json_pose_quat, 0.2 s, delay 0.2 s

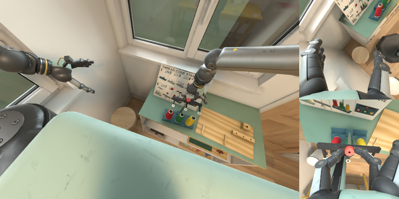R 520 -112 275, 0 0 -100, 16 -99 0, 24, tips 0 -21 145, 23 102 130, 0 21 147, -23 102 129. L 354 422 463, 56 -36 -75, -80 -49 -36, 126, tips 0 76 145, 23 -74 147, 0 -74 147, -23 -74 147. Base. Camera 117 24 837, 48 16 -86, 32 -95 0
{"right": {"position": [0.520, -0.112, 0.275], "rotation": [0.001, -0.997, -0.081, 0.002], "gripper": 0.024, "thumb": [0.000, -0.021, 0.145], "index": [0.023, 0.102, 0.130], "middle": [0.000, 0.021, 0.147], "ring": [-0.023, 0.102, 0.129]}, "left": {"position": [0.354, 0.422, 0.463], "rotation": [0.001, 0.786, -0.507, 0.354], "gripper": 0.126, "thumb": [0.000, 0.076, 0.145], "index": [0.023, -0.074, 0.147], "middle": [0.000, -0.074, 0.147], "ring": [-0.023, -0.074, 0.147]}, "base": [0.000, 0.000, 0.000]}

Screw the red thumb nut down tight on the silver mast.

{"right": {"position": [0.520, -0.112, 0.274], "rotation": [0.001, -0.939, 0.344, 0.002], "gripper": 0.008, "thumb": [0.000, -0.017, 0.143], "index": [0.023, 0.091, 0.138], "middle": [0.000, 0.009, 0.143], "ring": [-0.023, 0.094, 0.136]}, "left": {"rotation": [0.000, 0.786, -0.507, 0.354]}}
